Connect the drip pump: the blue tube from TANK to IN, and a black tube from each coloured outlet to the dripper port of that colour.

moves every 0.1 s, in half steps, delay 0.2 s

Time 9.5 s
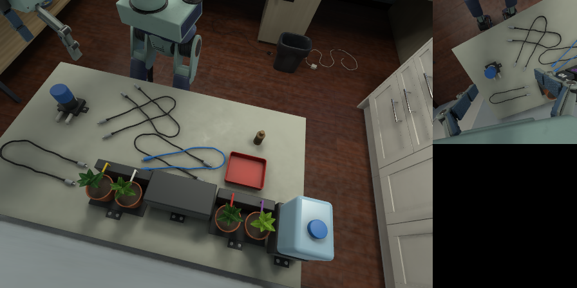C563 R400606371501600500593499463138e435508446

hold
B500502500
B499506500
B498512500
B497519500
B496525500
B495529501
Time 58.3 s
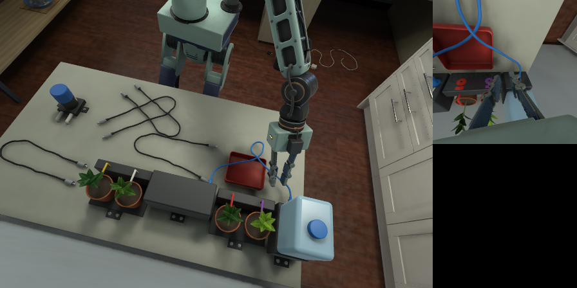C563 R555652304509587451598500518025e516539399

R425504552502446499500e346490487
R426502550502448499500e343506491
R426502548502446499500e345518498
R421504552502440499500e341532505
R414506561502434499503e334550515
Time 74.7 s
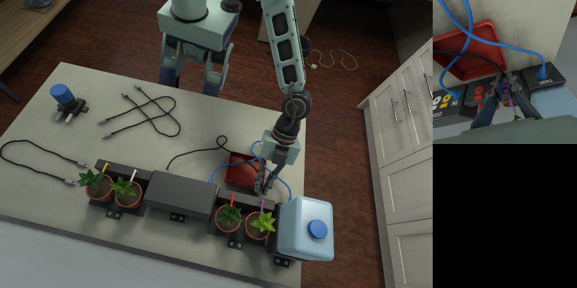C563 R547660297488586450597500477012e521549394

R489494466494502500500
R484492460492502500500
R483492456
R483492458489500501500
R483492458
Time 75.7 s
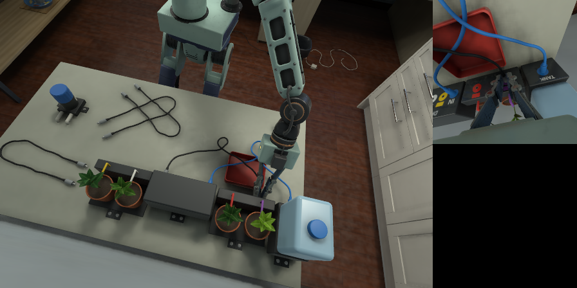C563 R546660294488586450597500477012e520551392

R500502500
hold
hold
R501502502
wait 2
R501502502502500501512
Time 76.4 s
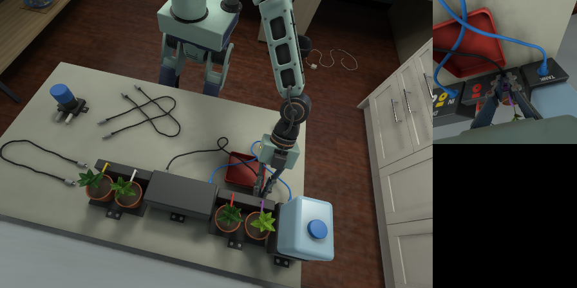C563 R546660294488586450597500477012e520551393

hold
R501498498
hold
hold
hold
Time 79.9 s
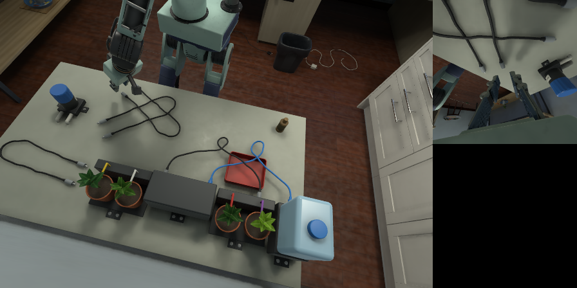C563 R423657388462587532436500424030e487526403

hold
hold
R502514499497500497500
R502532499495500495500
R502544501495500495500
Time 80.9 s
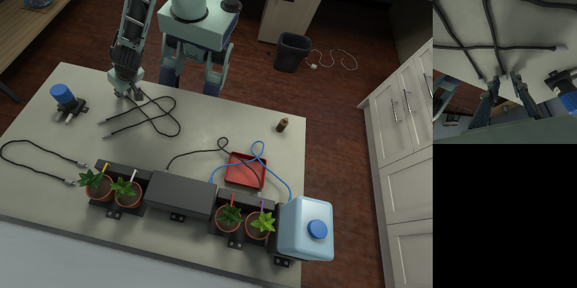C563 R424668388466589529435500424030e484531397

R500500500500500500470
hold
hold
hold
hold
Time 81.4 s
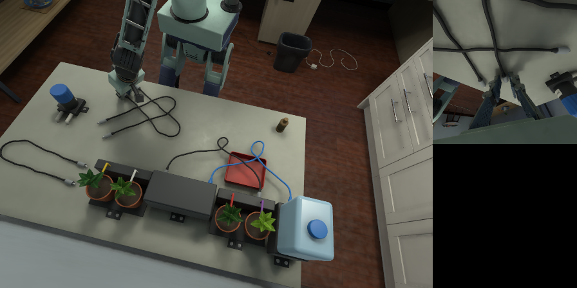C563 R424669388466589529435500424017e484532396

hold
hold
hold
hold
hold
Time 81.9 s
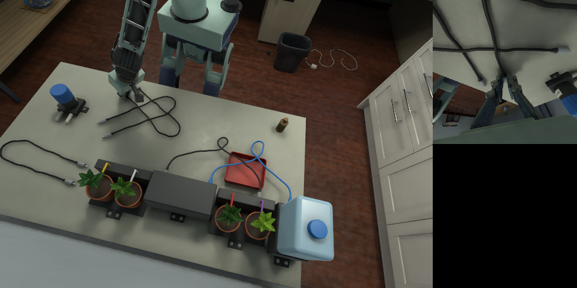C563 R424669388466589529435500424012e484532396

R503474497500498500500
R507448491500492500500
R518430480500472500500
R530426467502454501500
R537434458501444502500
R537450457501440502500
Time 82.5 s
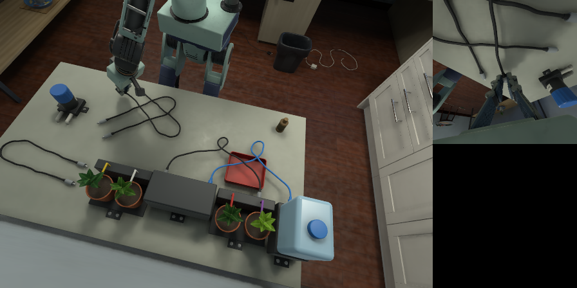C563 R426660386463590525444500417012e487525404

R537458457501438502500
R538462455501438502500
R538466455501440502500
R540470453502440501500
R545472450500438500500
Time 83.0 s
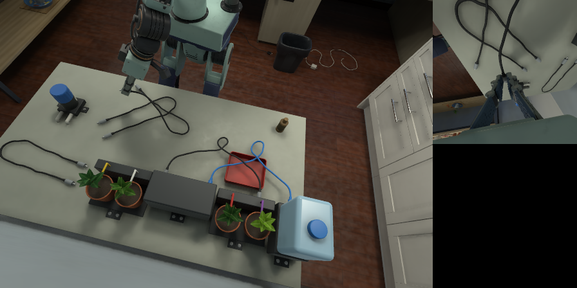C563 R436645374453588501497500400012e493514421

R550478450498438499500
R557486445498438501500
R564494441499440502500
R576504436500440500500
R584514432500440500500
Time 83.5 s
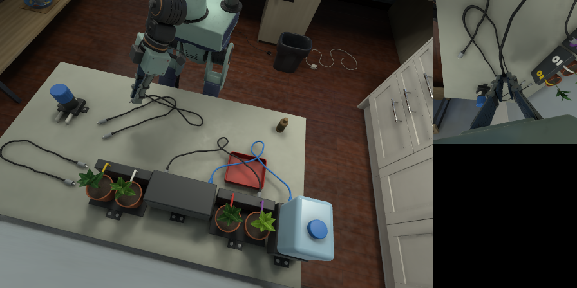C563 R449639360459588474553500415012e491509432

R587520429498442499500
R590524426498442499500
R589526429498448499500
R591528430498458499500
R592532432499472498500
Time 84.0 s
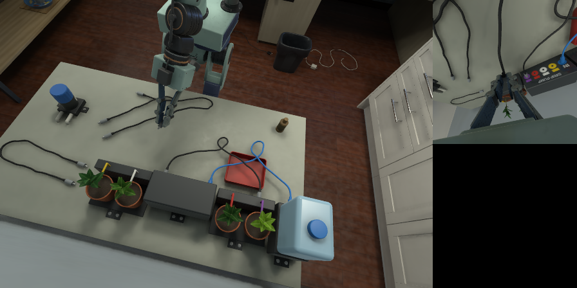C563 R471642341478587456590501456012e494512425

R587540435499484498500
R561554440
R534564445498498499500
R507550452
R489526464
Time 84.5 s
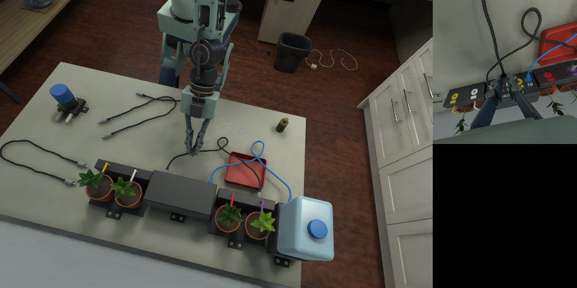C563 R494653323489587452598500479012e501523410

R489508480
hold
hold
hold
hold
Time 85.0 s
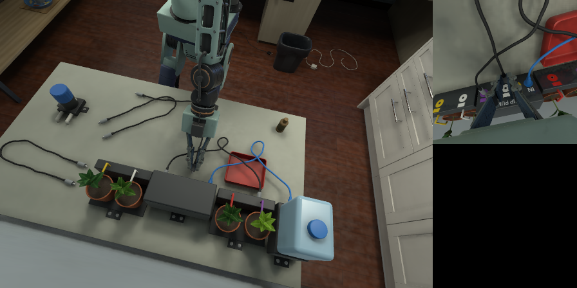C563 R494660315490587451598500479012e503530402

R491502495
R482502491498498501500
R483502485
R488500482
R493500479
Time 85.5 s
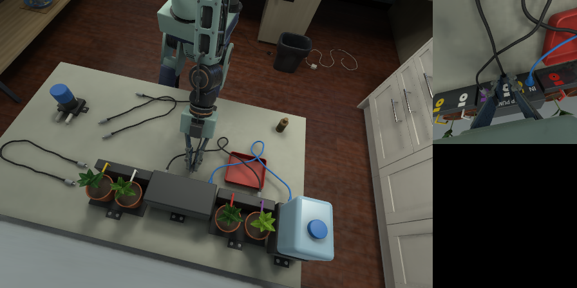C563 R492660314490586450598500480012e503530401

R497500482
R497498482498500499500
R497498481
R496498478496500499500
R494496476496500499500
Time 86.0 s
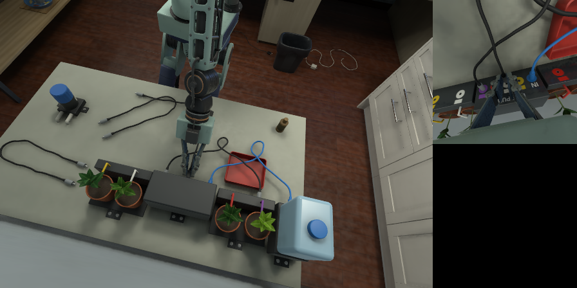C563 R490660309490586450598500480012e499532399

R494496469494500500500
R494494463
R493492459492500500500
R492492454490500499500
hold
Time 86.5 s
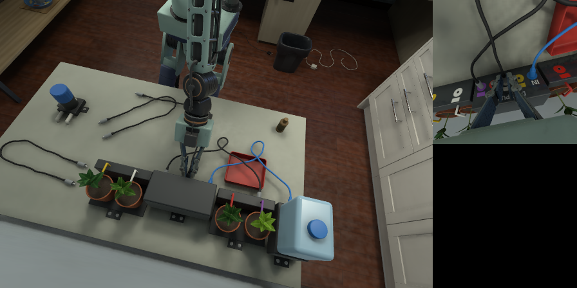C563 R490660307489586449598500480012e496533397

R494494463
R497496481494500498500
R501498498500500500500e495496503
R501500502e495496503
R502502507e499498502
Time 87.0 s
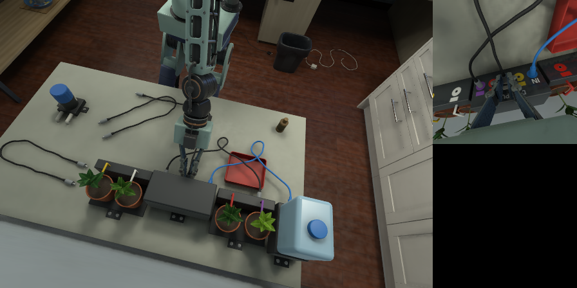C563 R489660305490585449598500480012e496533396

R502502507502500501500e498498501
Re498498501
hold
hold
R501500504502498501512
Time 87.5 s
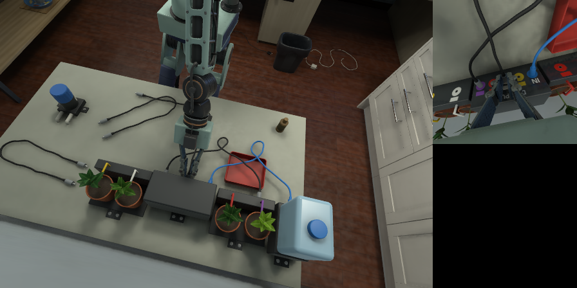C563 R489660305489585449598500480012e495533397

R501500502
R500500500
R499500498
hold
hold
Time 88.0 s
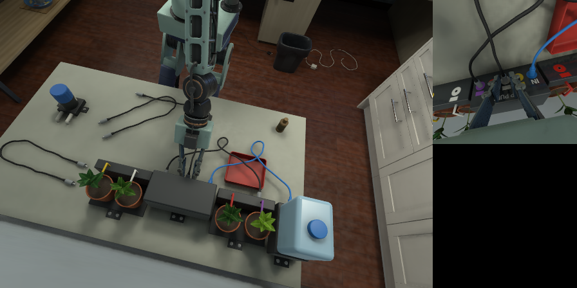C563 R490660305490586449598500481025e494533396

R499482516500504500500
R493464538500510500500
R479458567500524500500
R460466590500540500500
R446480603500554500500
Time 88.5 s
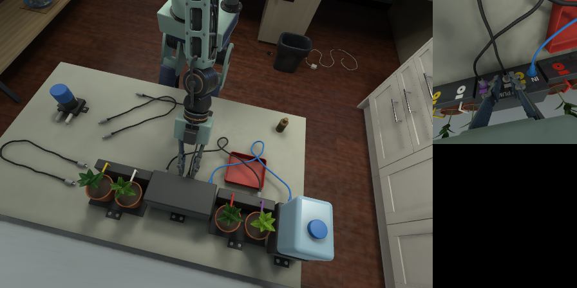C563 R489656309488586450597500477025e495529400

R438492607502560501503
R433500606502562501500
R430500607502562501500
R430502609502564501500e506488523
R428502606502564501500e496490515
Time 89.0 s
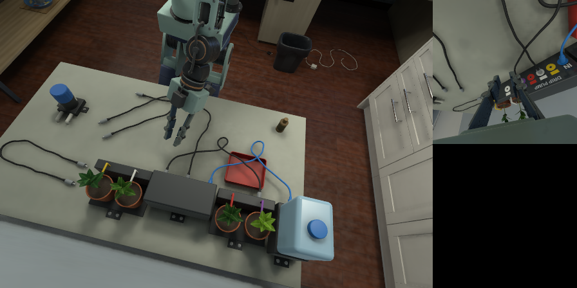C563 R475652336467586461576499435028e507521415

R429502605502564501500e491492510
R429502605502564501500e486492506
R428502606502562501500e483494501
R428504606502562501503e479496494
R435510598502558501500e479500488
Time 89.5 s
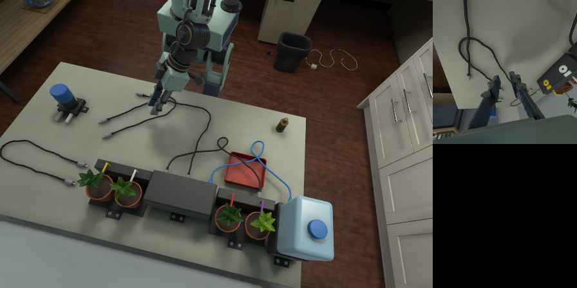C563 R456652366452587486527499404028e506518420

R443514584502550501500e481506480
R461520556500534500500e489512474
R477522531499518502500e497516472
R490514512501508502500e501512482
Re502504494
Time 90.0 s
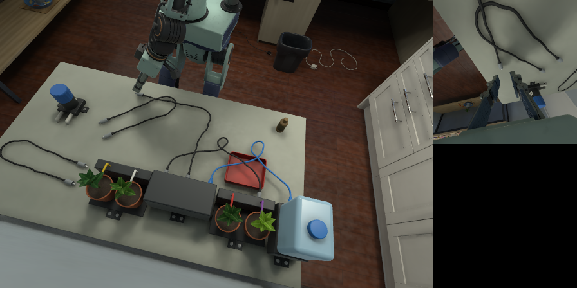C563 R440655389452587510479500402031e501518416

hold
R500500500
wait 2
R502516499
R504532499
R502544499501500502500
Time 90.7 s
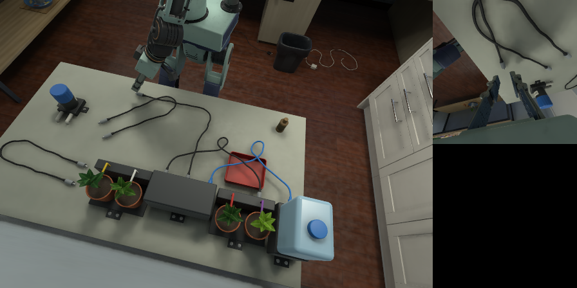C563 R439657391451586512476500403031e502520414

R502548501
R502542501
R500528500
R500514500
hold
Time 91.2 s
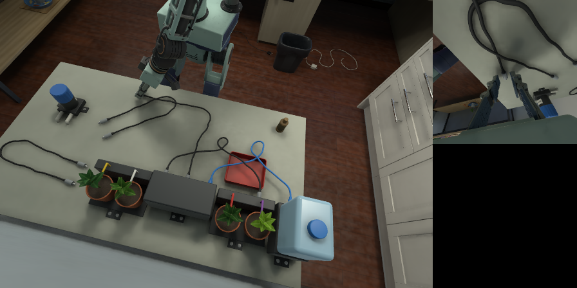C563 R440668391450586513476501403031e507530404

hold
R500502500500500500490
R500502500500500500490
R500502500500500500490
R500502500500500500476
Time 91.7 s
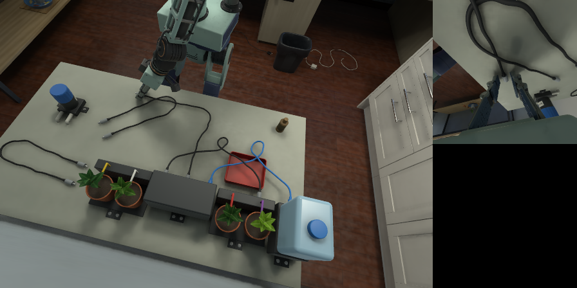C563 R440670391450586513475500403031e508531402

hold
hold
hold
hold
hold
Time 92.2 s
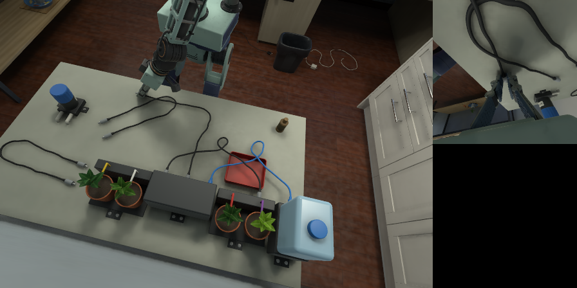C563 R440670391450586513475500403013e508532402

hold
R501476496500498500500
R502450492500494500500
R510430478500482500500
R518422459500468500500
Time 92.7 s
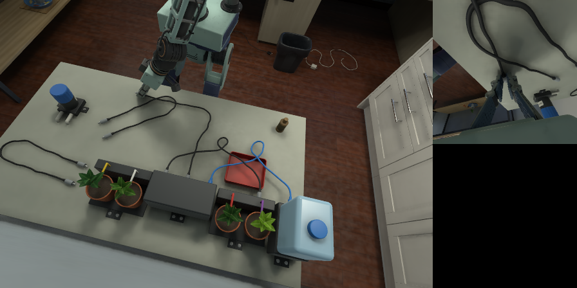C563 R440668390450586512476500403012e508530404

R525430441502454501500
R528450429502444501500
R530470423499440502500
R532482424499440502500
R530492425500442500500
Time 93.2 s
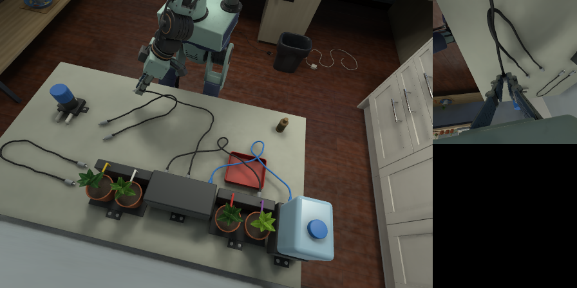C563 R445650378449586495510501401012e504516422

R528500425500442500500
R528508425498440499500
R530510425499440498500
R530510423501440498500
R526512422500440500500e530532461
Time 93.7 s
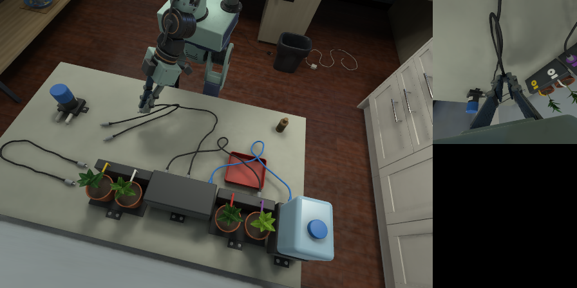C563 R453648357459585468562501421012e506516423

R525514420498440499500e541546449
R524520422498444499500e529550442
R512536427500456500500e515560432
R502548434500470500500
R494540448498484499500
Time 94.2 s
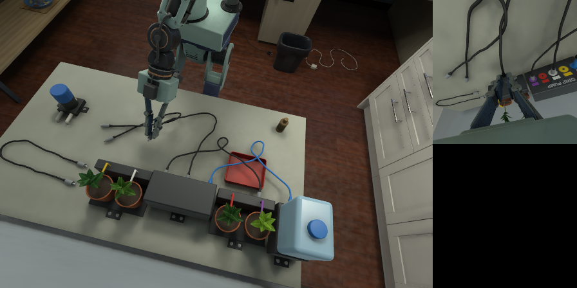C563 R460653336482586451594500466012e511526411

R489522464
R491508481
hold
hold
hold
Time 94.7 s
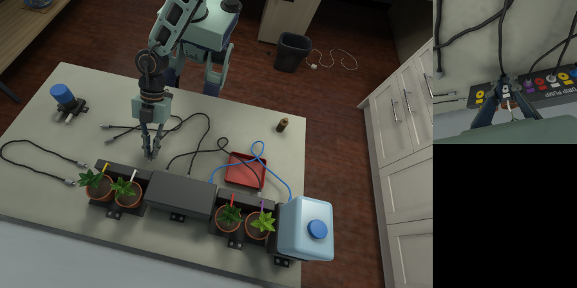C563 R459661323490585449598500481012e511537398

hold
R490500493
R482502484498500499500
R481502478e492514485
R488500476
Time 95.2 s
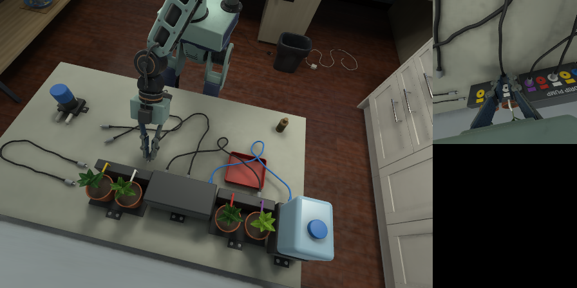C563 R457661322489585449598500480012e510537398

R494500477
R496500478
R497500481
R497498481
R497498481498500501500
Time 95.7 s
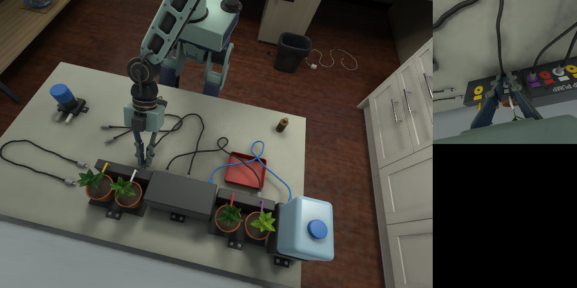C563 R455661316490585448598500480012e508540395

R496496472494500500500
R496496463492500500500
R496494457492500500500
R495492453489500501500
R496492449e508518488
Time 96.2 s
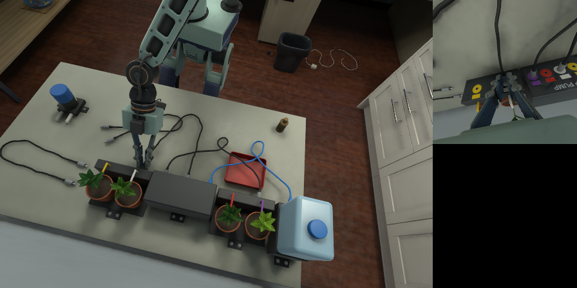C563 R454661314490585448598500480012e506541393

R497492453
R498492462
R498496477494498500500
R500498494498498501500
R501498498500498500500
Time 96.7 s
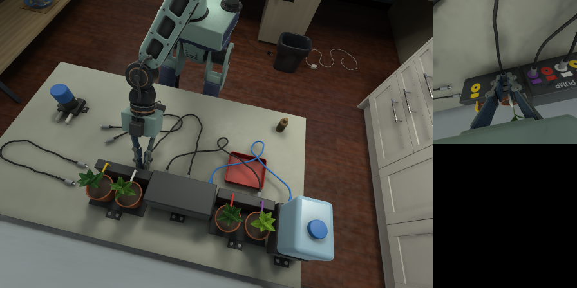C563 R454661313489585448598500480012e507542392

R502498501
hold
hold
R500500500500498500510
R500500500500498500507
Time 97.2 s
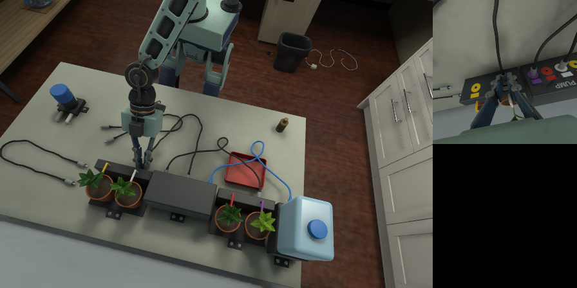C563 R454661313489585448598500480012e506541393

hold
hold
hold
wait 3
R502500509
R503500518
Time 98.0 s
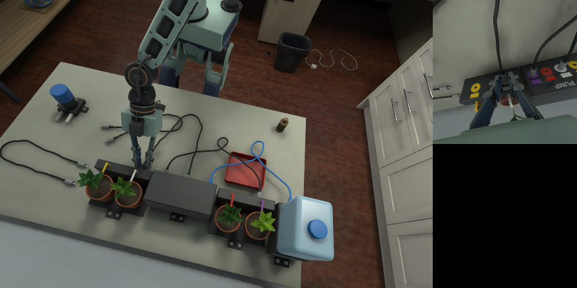C563 R454661313490585448598500481020e506541393

R506500524
R507502527
R507504521e515500506
R503506513
R500506506
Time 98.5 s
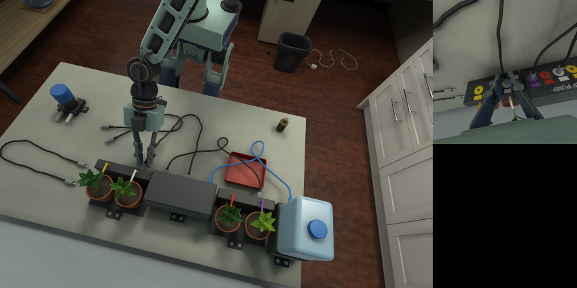C563 R455661318490585448598500481020e507539395

hold
hold
R500500500500500500480
hold
hold
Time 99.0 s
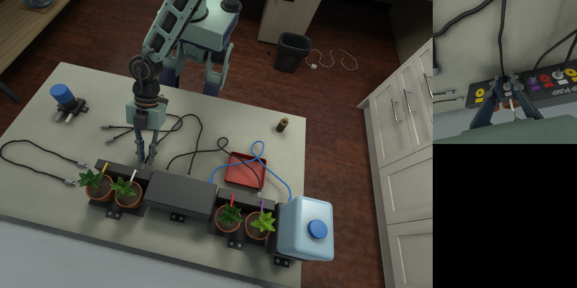C563 R455662319490585448598500481020e509540395

hold
hold
R500502500
hold
hold
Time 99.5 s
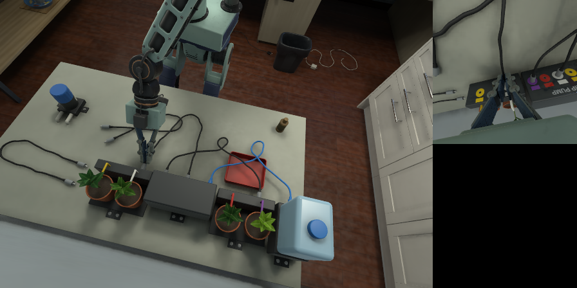C563 R455662319490585448598500481006e509540395

hold
hold
R503498497509504498500
R503492490516506496500
R501490484
R498492479496500499500
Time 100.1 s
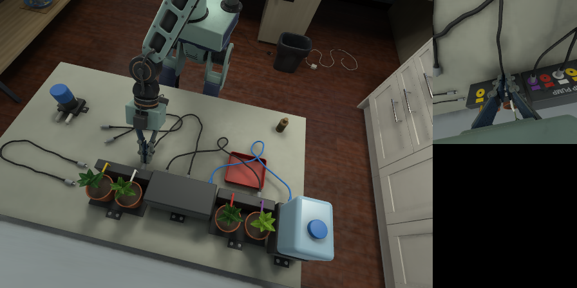C563 R456661319490587452598500479004e508539395

hold
R497496481
hold
hold
R493496473495502503500
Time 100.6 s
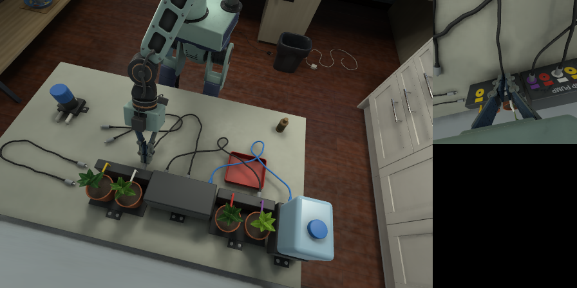C563 R456661319491588454598499478004e506538395

R489496466495502505500
R486494461
R487494459493502504500
R490494462
hold
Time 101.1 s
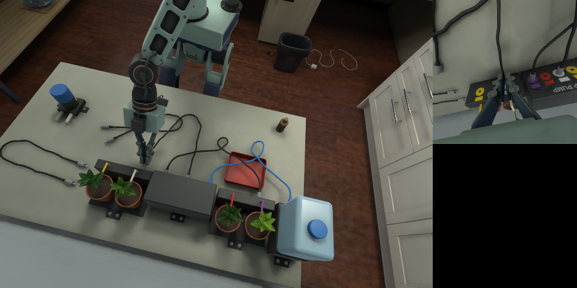C563 R455660317489589455597500478004e506539395

hold
R496500478496500499500
R499502489499498498500
R501504496501498498500
R502506501
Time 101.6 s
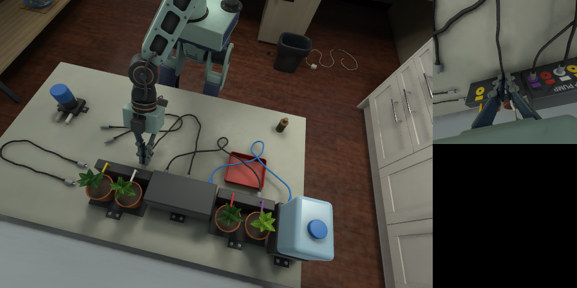C563 R455660317489589456597500477004e506539395

R502504499
hold
hold
R502504501
R501504502
R501504502502500499500
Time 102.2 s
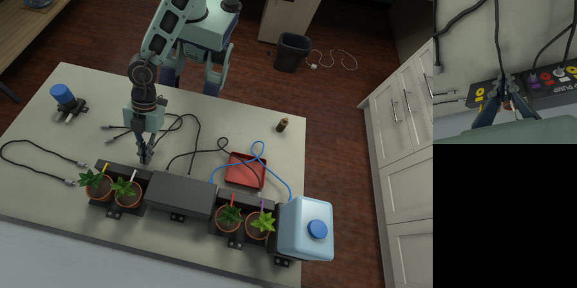C563 R455661318490589456598500478004e506538395

hold
hold
hold
R502502501500500500518
hold
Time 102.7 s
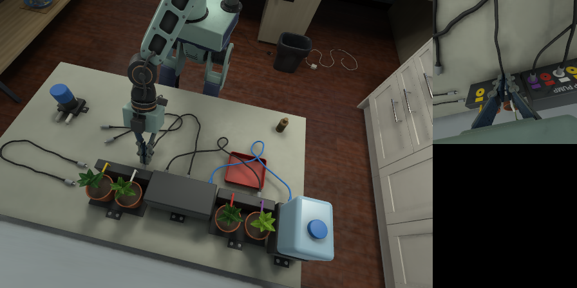C563 R455661318490589456597500478004e506538395

R500500500
R496498499
hold
hold
hold
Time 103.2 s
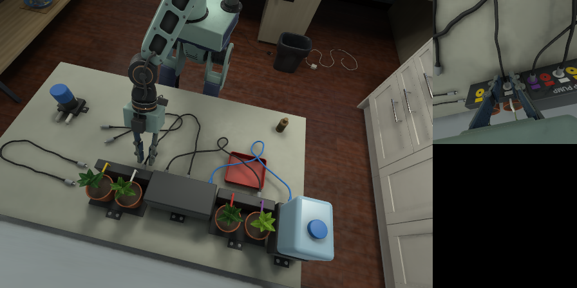C563 R455661318490589456598500478024e506538395

R499482512496504501500
R492464527491512502500
R472460546486530504500
R451470557483550508503e533476538
R436482563483562510500
